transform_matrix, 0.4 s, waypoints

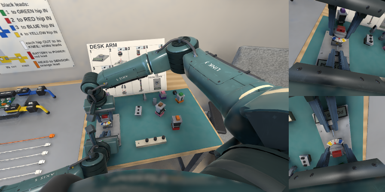R 491 -64 69, 4 -2 -100, 32 95 -1, 43. L 428 -44 47, 76 -30 -58, -36 -93 0, 13. Base. Head -30 45. Camera 100 -41 563, 61 -35 -71, -50 -87 0
right matrix: -0.946 0.321 0.036 0.491 0.321 0.947 -0.019 -0.064 -0.040 -0.006 -0.999 0.069; gripper: 0.043
left matrix: 0.538 -0.358 0.763 0.428 -0.202 -0.934 -0.295 -0.044 0.818 0.005 -0.575 0.047; gripper: 0.013
base: 0.000 0.000 0.000
head: -0.523 0.786

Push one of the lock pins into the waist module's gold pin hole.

right matrix: -0.946 0.324 0.032 0.491 0.324 0.946 -0.019 -0.064 -0.036 -0.007 -0.999 0.069; gripper: 0.058
left matrix: 0.535 -0.355 0.767 0.428 -0.205 -0.935 -0.290 -0.044 0.819 -0.002 -0.573 0.047; gripper: 0.000
head: -0.520 0.786
